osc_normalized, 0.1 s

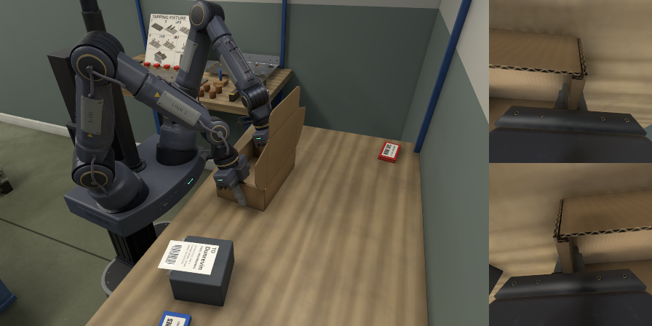R 462 -47 858, 35 0 -94, 0 100 0, 9. L 459 189 859, 34 0 -94, -1 100 0, 9. Base. Camera 805 -650 1471, -40 72 -57, 88 47 -3

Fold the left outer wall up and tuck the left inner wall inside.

[0.000, 0.000, 0.000, 0.000, 0.000, 0.000, 0.46, 0.000, 0.000, 0.000, 0.000, 0.000, 0.000, 0.45, 0.000, 0.000, 0.000]
